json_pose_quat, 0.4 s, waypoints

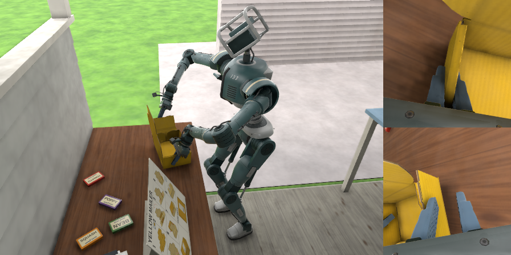R 478 -213 888, 52 43 -73, -1 -86 -51, 28. L 478 126 815, 51 1 -86, 1 -100 0, 8. Base. Camera 741 1298 1839, -25 -79 -56, -95 30 0
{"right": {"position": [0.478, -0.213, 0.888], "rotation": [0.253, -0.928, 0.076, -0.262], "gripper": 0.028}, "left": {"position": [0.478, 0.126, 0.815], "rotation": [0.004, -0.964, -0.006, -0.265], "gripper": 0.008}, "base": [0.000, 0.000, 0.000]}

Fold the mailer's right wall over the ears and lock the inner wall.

{"right": {"position": [0.478, -0.162, 0.877], "rotation": [0.255, -0.929, 0.074, -0.259], "gripper": 0.050}, "left": {"position": [0.478, 0.124, 0.815], "rotation": [0.004, -0.965, -0.002, -0.264], "gripper": 0.000}}
